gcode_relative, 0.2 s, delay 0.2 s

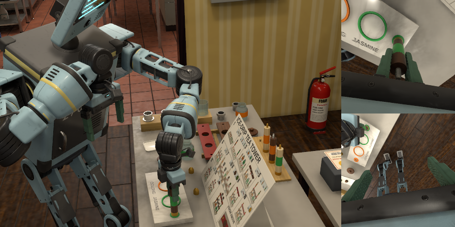R 399 -166 434, 0 0 -100, 0 -100 0, 110. L 491 4 110, 0 0 -100, 90 -44 0, 24. Base. Camera 1224 -881 1055, -55 68 -48, 79 61 -6

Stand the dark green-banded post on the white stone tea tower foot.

T2 G91 G1 X-0.4 Y0.2 Z-0.1 A0.0 B0.2 C-22.1 S14.2
